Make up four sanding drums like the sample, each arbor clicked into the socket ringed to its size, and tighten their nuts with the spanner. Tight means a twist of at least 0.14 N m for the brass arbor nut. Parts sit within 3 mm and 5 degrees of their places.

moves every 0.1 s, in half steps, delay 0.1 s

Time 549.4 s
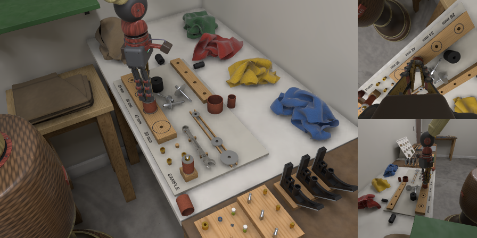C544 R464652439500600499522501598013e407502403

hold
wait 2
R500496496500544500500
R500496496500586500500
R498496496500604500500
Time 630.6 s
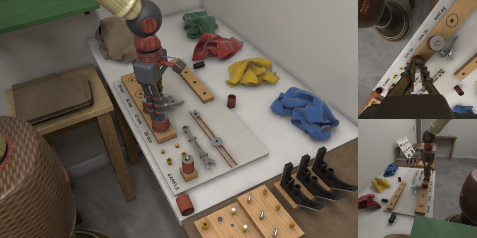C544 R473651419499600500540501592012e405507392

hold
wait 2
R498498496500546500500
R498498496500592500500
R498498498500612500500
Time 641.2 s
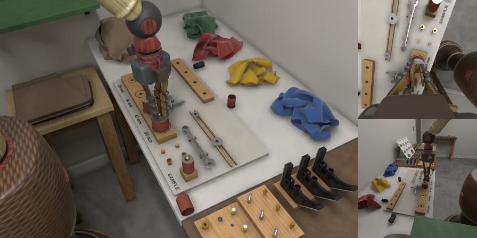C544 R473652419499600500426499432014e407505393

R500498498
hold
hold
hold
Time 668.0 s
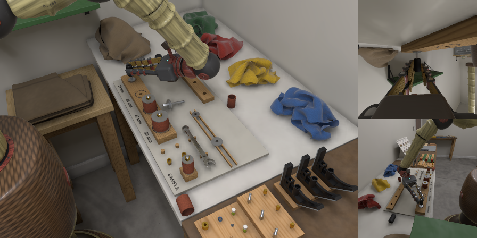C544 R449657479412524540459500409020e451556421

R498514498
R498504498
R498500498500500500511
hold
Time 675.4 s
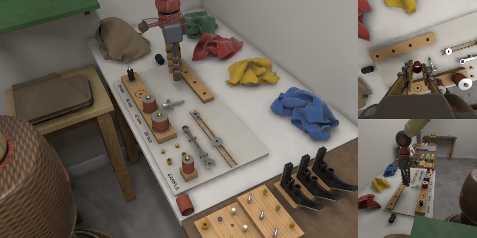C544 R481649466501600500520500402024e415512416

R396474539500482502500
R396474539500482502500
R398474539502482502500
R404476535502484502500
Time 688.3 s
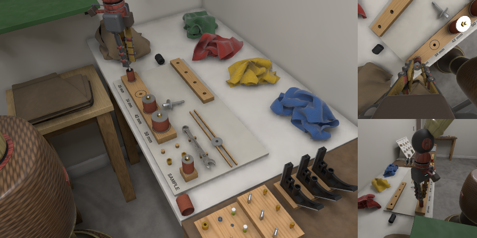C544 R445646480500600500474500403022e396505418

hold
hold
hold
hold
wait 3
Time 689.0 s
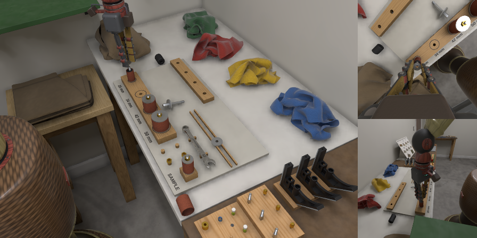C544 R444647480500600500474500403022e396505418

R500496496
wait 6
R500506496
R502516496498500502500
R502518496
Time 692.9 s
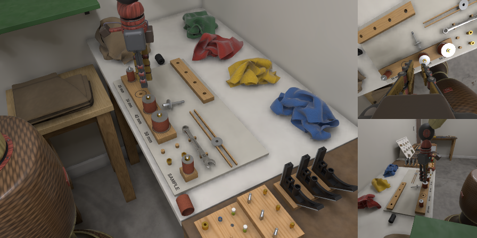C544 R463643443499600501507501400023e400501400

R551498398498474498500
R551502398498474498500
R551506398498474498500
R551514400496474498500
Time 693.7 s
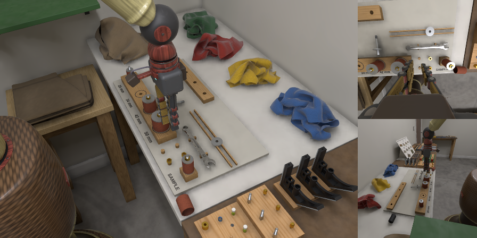C544 R484650402500600501543501410023e413505386

R522542454498488498500
R514524472498492498500
R504510488
R500502496
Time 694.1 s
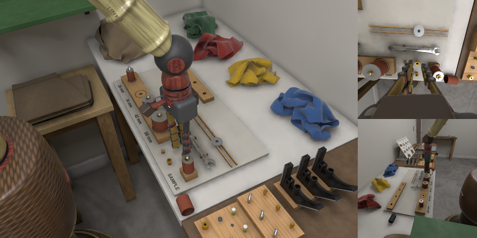C544 R490660392499600501551501414023e422510383

R498498500
hold
hold
hold
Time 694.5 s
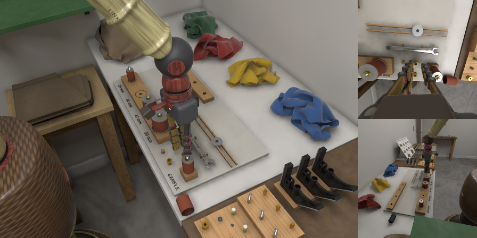C544 R490660392500600500552500414023e422511383

R498498502
R498498504
hold
hold
hold
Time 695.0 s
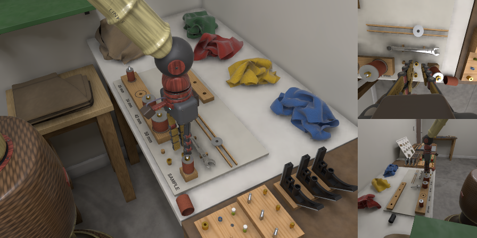C544 R490661392500600500552500414023e422511383

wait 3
R496502500500504500500
R496506502500510500500
R496514502500514500500
R498518502500514500500
R498520502500510500500
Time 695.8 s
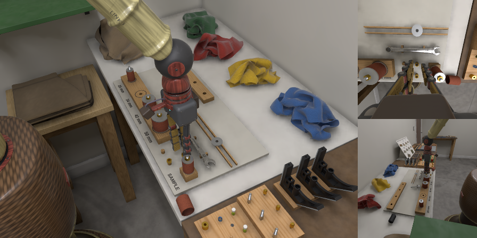C544 R490662392500600500546500411023e423512383

R498516502
R498508500
hold
hold
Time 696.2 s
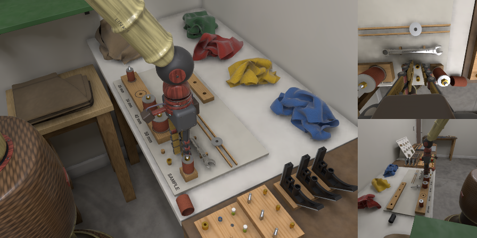C544 R490667393499600500542500409023e425514384

R498496500500500498485
hold
hold
hold
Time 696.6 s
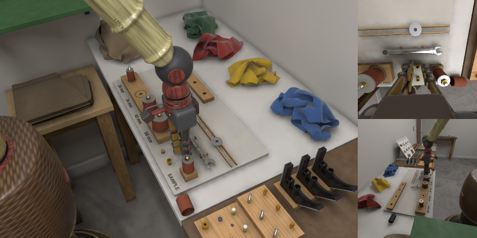C544 R490666393500600500542500409023e425514384

hold
hold
hold
hold
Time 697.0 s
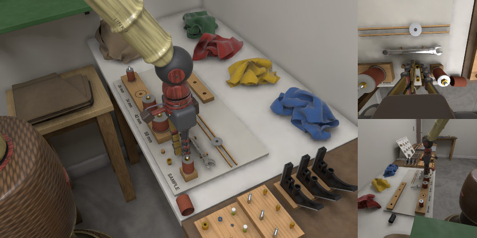C544 R490666393500600500542500409012e425514384

R498498498500500500496
hold
hold
hold
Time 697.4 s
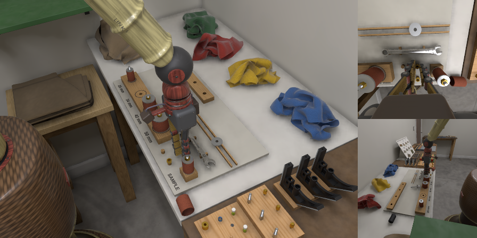C544 R490666393500600500542500409011e425514384

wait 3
R498484500
R496468504500496500500
R486446522500478500500
R474436542500454500500
R464432564500430500500
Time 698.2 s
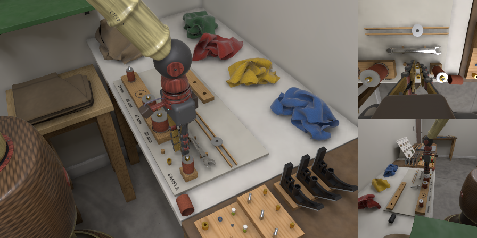C544 R489661394500600500548500412011e421510384

R458438580500416502500
R456448586500408502500
R456458586500406502500
R454472586500406502500
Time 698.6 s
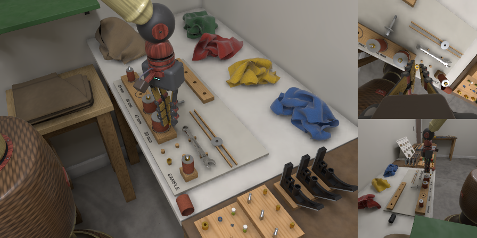C544 R481648410501600500588499453011e410503389

R454484586500406500500
R454492586502406500500
R454496584502406502500
R456496584500406502500
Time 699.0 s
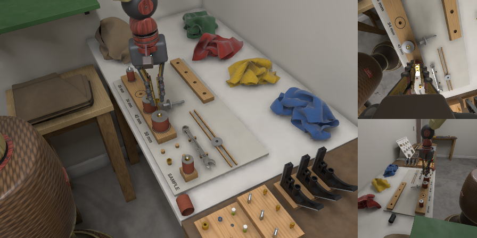C544 R470644431501600500596499529011e402501397

R456498584500406500500
R456496584502406500500
R456496584502406502500
R456496584502406502500
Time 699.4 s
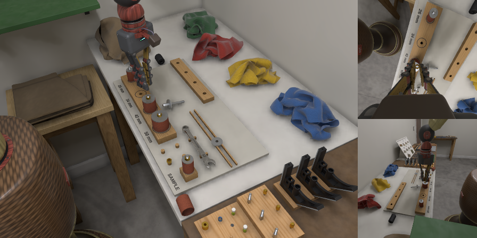C544 R462644447501600499562500578011e400501402

R456496584502406500500
R456496584502408500500
R456496584500408500500
R458498578500412502500
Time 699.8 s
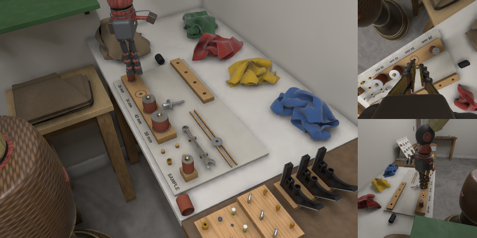C544 R453644465501600500498500600011e397502410

R462498568502422502500
R474504544502448500500
R486510522502472500500
R496508506
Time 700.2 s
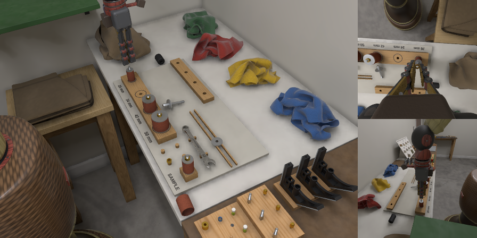C544 R445644480501600499446501584011e396505417

R500502500
hold
R498498498500500500500
hold
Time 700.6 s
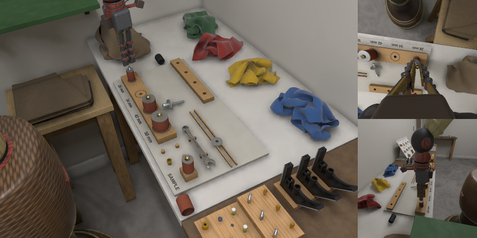C544 R445646481500600500442500582011e396505418

hold
hold
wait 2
R500496496
R500494494
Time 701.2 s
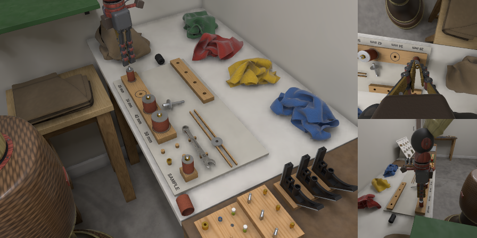C544 R445646481500600500442500582011e396506419

hold
hold
hold
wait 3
R500506496
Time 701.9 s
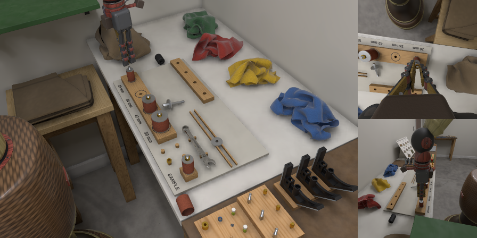C544 R445646480500600500442500582011e396505418

R502516494
R500520494
R500514496
hold
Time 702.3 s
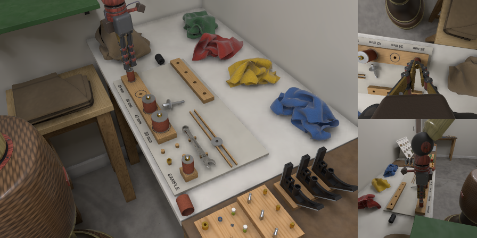C544 R445650480500600500442500582011e397507420

hold
R498496498
hold
hold
hold
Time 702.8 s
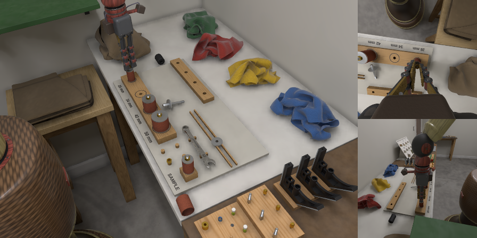C544 R445650480500600500442500582011e398507420

R500500496
R500504496
R498504496
R498500498500506500500
R500500498500546500500
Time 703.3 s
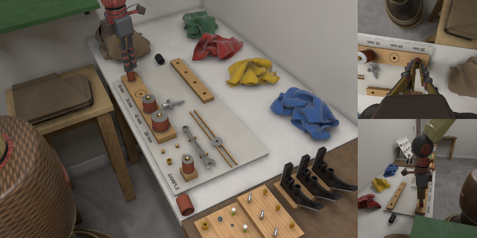C544 R445651480500600500443500582011e398508420

R500500496500590502500
R500500496500610502500
R500500496500614500500
R498500496500616500500
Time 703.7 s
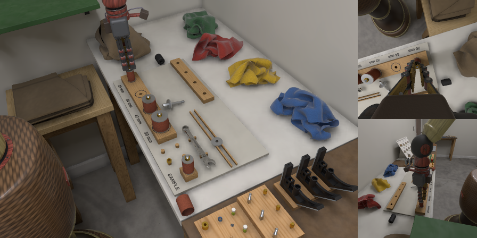C544 R445651480499600500491500600011e398508420

R498500496502616500500
R498500496502616500500
R498500496500614502500
R498500496500614502500
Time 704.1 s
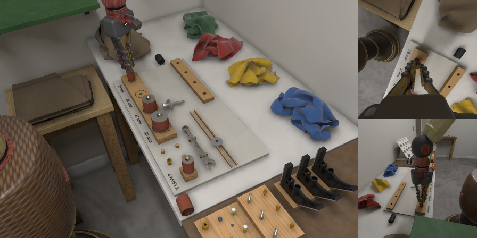C544 R445651480500600500576500565011e398508420

R498500496500616500500
R498500494500616500500
R498500494502616502500
R498500496502616502500
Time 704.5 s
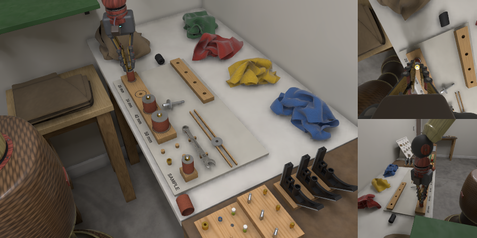C544 R445651480500600500600500498011e398508420

R496500496500616500500
R496500496500614500500
R496500496502614502500
R496500496502616502500
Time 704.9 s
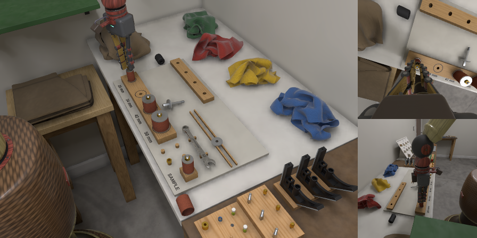C544 R445651480500600500557500418011e398508420

R496500496500616502500
R496500498500616502500
R496500498500616500500
R496500498502616500500
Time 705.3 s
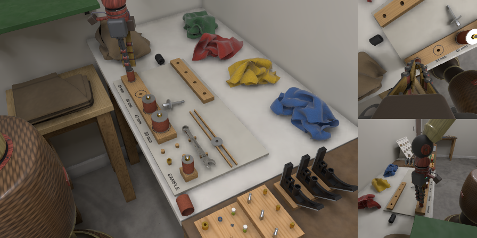C544 R445651480500600500487500401011e398508420

R498500498502614500500
R498500498502614502500
R498500498500616502500
R498500498500616500500
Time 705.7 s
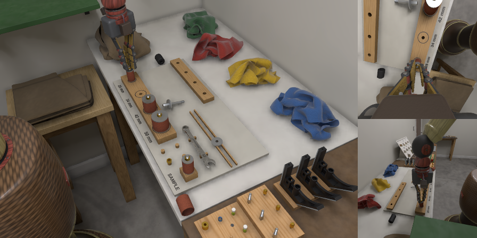C544 R445651480500600500412500452011e398508420

R498500498502612500500
R498500498502600500500
R498500498502580502510
R498500498500546500509
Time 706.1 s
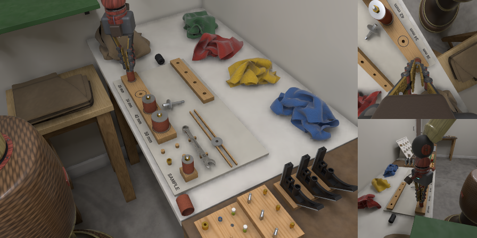C544 R445651480500600500403500526011e398508420

R498500498500518500500
hold
hold
hold
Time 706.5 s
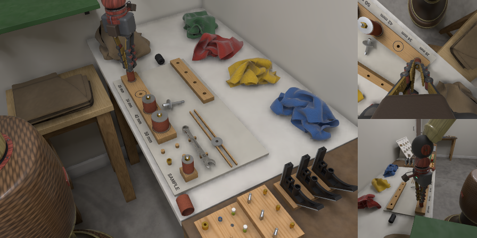C544 R445652480500600500408500539020e398508421

hold
hold
R500496496500454500500
R500496496500408500500
